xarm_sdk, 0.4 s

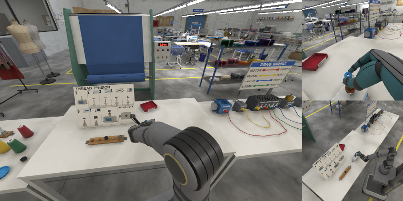R 497 -37 125, 77 0 -64, 0 -100 0, 6, tips 13 26 104, 13 52 105, 5 37 56. Base. Camera 21 126 636, 77 -30 -57, -37 -93 0
arm.set_servo_cartesian([497.3, -37.2, 125.2, 179.8, -50.0, 0.3])
arm.set_gripper_position(58)
arm.move_thumb(12.9, 26.2, 104.1)
arm.move_index(12.9, 51.9, 105.3)
arm.move_middle(5.2, 36.8, 56.4)
base.move(0.0, 0.0, 0.0)

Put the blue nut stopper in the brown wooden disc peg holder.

arm.set_servo_cartesian([511.5, 28.5, 126.4, 179.8, -50.0, 0.3])
arm.set_gripper_position(0)
arm.move_thumb(12.8, 33.5, 102.4)
arm.move_index(13.9, 44.4, 103.4)
arm.move_middle(5.1, 36.8, 55.5)
base.move(0.0, -0.2, 0.0)
